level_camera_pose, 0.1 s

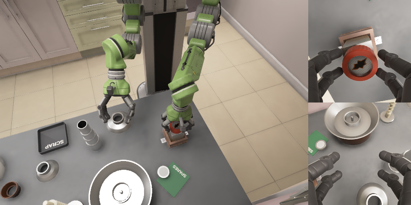R -148 620 361, -4 77 -64, -100 0 6, 64, tips 18 -40 147, 18 40 146, -18 40 146, -18 -40 146. L 81 716 379, 0 100 0, -100 0 -6, 57, tips 18 37 146, 18 -36 146, -18 -36 146, -18 37 146. Base. Camera 828, -2 82 57, 100 2 0
R463655340496577436400500506064t500500500i500500500m500500500r500500500 L520679345500600500400500494057t500500500i500500500m500500500r500500500 B500500500

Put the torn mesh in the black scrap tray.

R463655340496577436400500506065i500499500m500499500r500501500 L520679345500600500400500503057i500499500
